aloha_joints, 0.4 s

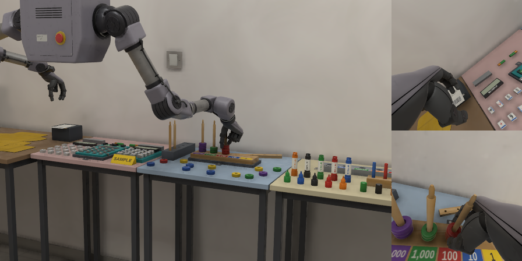R joints 14 21 77 28 -55 15, 563 -402 75, 4 29 -96, 96 -28 -5, 20, tips 15 22 124, 22 70 126, 5 45 63, -12 43 56, -28 40 51. L joints -25 76 120 40 -45 43, 439 462 243, 0 0 -100, -100 0 0, 48, tips 15 -15 124, 23 -78 125, 5 -78 125, -11 -40 66, -27 -38 59. Torso joints 531. Base. Camera -1507 -1339 526, 87 46 -17, 47 -88 1
[-0.442, 1.326, 2.095, 0.699, -0.779, 0.757, 0.50, 0.015, -0.015, 0.124, 0.023, -0.078, 0.125, 0.005, -0.078, 0.125, -0.011, -0.040, 0.066, -0.027, -0.038, 0.059, 0.247, 0.365, 1.340, 0.490, -0.958, 0.267, 0.21, 0.015, 0.022, 0.124, 0.022, 0.070, 0.126, 0.005, 0.045, 0.063, -0.012, 0.043, 0.056, -0.028, 0.040, 0.051, 0.531, 0.000, 0.000, 0.000]

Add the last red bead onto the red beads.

[-0.442, 1.325, 2.096, 0.698, -0.781, 0.757, 0.50, 0.015, -0.015, 0.124, 0.023, -0.078, 0.125, 0.005, -0.078, 0.125, -0.011, -0.040, 0.066, -0.027, -0.038, 0.059, 0.231, 0.405, 1.376, 0.524, -0.978, 0.277, 0.28, 0.015, 0.017, 0.124, 0.023, 0.075, 0.126, 0.005, 0.044, 0.069, -0.012, 0.042, 0.061, -0.028, 0.039, 0.055, 0.531, 0.000, 0.000, 0.000]
